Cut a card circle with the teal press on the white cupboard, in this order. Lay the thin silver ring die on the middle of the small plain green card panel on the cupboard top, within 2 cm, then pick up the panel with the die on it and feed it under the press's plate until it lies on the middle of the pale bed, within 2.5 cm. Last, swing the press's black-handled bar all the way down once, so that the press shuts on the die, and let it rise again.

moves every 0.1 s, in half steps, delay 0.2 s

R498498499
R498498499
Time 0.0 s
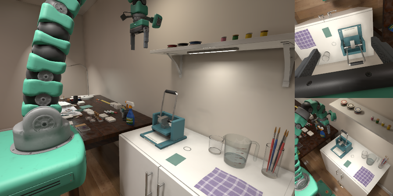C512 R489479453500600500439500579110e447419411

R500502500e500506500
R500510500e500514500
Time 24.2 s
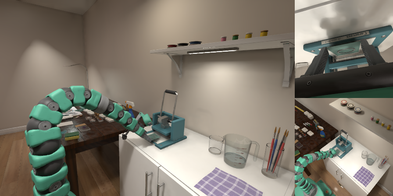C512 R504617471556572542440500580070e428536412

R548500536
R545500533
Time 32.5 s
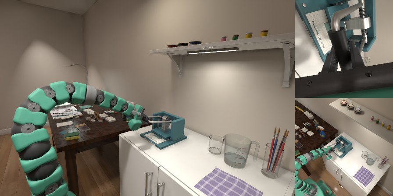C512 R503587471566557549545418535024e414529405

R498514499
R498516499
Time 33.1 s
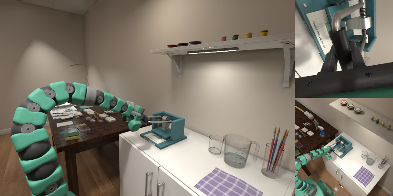C512 R503588471566557549545418534024e414530405

hold
hold
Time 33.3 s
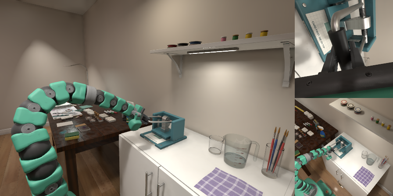C512 R503587471566557549545418534024e414530405

R502490501
R507470505
R516448511
R523434516
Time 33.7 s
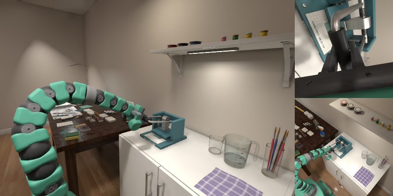C512 R504586471566557549545418535024e414529405

R532424524
R538424529
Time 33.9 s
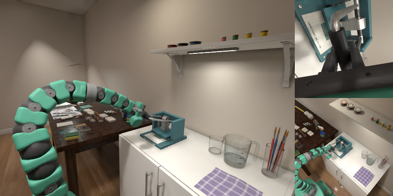C512 R505581472565558549546418535024e415528405

R545428533
R551434535
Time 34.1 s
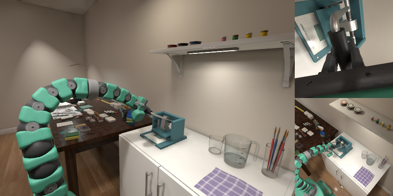C512 R508573475565558549546418535024e417526407

R556440538
R561444542
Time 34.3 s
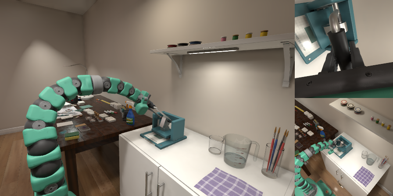C512 R513566479565558549546419535024e422524410

R565454547
R567462548
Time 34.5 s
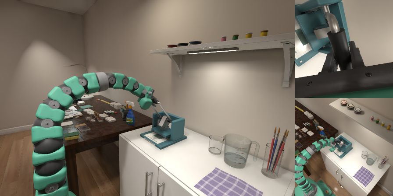C512 R519559483565558549546419536024e428523414

R570470550
R569478547
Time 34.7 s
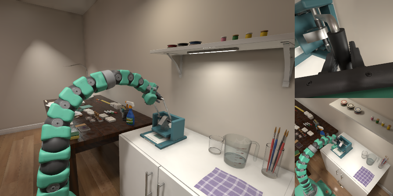C512 R525554488565558549546419535024e436524418

R568488546
R562496545
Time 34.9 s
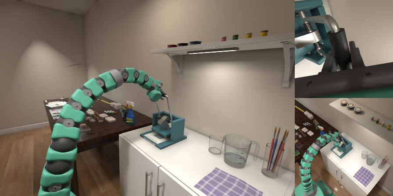C512 R532551494565558549546419536024e446526422

R551502535e571534527
R540504527503500499532e550526522
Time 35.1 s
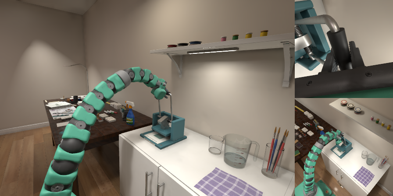C512 R539550499565558549546419535024e456529425

R523504513
R509502504
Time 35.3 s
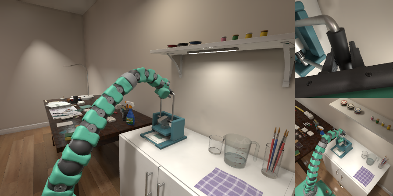C512 R545549503565558549546418535024e465533428

hold
R497496501501500498503
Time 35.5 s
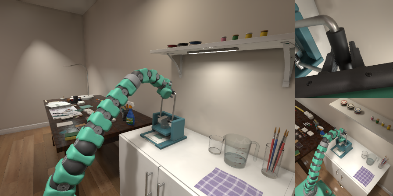C512 R548550505565558549546418535029e468535430

R490490493
R477480484500500500505
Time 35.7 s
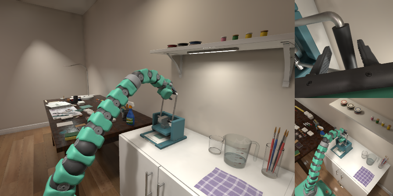C512 R548550505565557549546418534056e468535430

R460462470
R447452461500500500504
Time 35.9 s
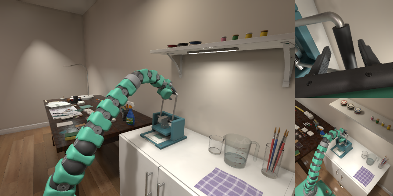C512 R547550505566557549546418534059e467535429

R437442454
R440446454
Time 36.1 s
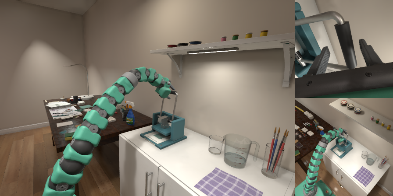C512 R544547502565557549546418534064e463531427

R450452463
R465468473
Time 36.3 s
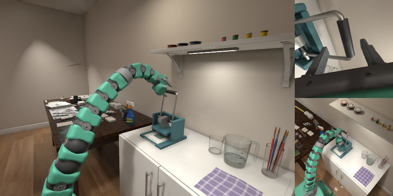C512 R537541497566557550545418534068e456526423

R483484486
R493490493499500502503
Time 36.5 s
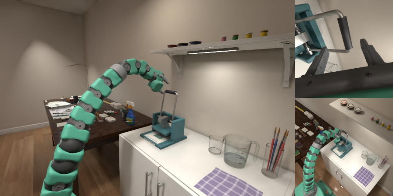C512 R531536493566556550545417534068e450522419

hold
hold
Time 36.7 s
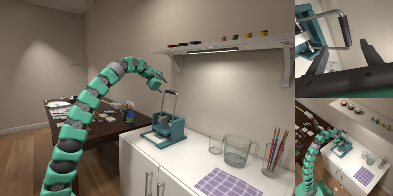C512 R529534491566557550545418534068e448521418

hold
hold
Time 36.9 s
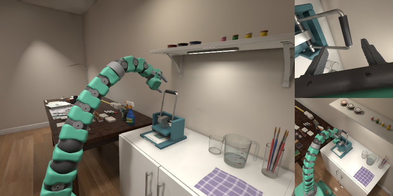C512 R529534491565558549546418535071e449521418

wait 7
R498498499
hold
hold
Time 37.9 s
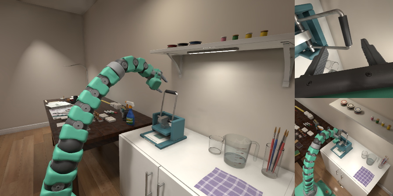C512 R529534491565558549546418535071e449521418

hold
hold
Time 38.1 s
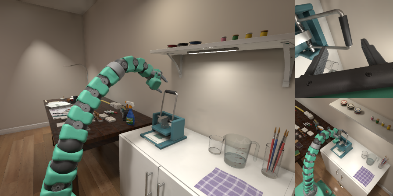C512 R529534491565557549546418535071e448521418

hold
hold
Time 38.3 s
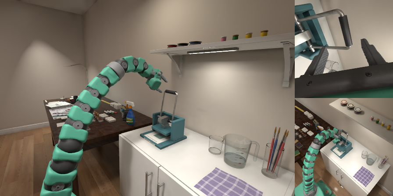C512 R529534491565557549546418535071e448521418

done
